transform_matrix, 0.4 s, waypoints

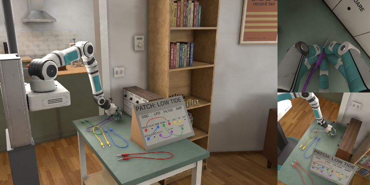R 636 313 43, 68 17 -71, 2 -98 -21, 18, tips 0 -16 147, 15 -5 146, 10 13 147, -11 16 148, -19 -7 148. Base. Camera -113 -1311 735, 48 83 -27, 86 -50 -1
matrix: 0.731 0.018 0.682 0.636 -0.132 -0.977 0.168 0.313 0.670 -0.213 -0.712 0.043; gripper: 0.018; thumb: 0.000 -0.016 0.147; index: 0.015 -0.005 0.146; middle: 0.010 0.013 0.147; ring: -0.011 0.016 0.148; little: -0.019 -0.007 0.148
base: 0.000 0.000 0.000

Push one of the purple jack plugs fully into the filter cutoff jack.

matrix: 0.692 -0.175 0.700 0.680 -0.272 -0.962 0.028 0.252 0.669 -0.210 -0.713 0.067; gripper: 0.003; middle: 0.010 0.013 0.146; ring: -0.012 0.003 0.143; little: -0.011 0.004 0.143
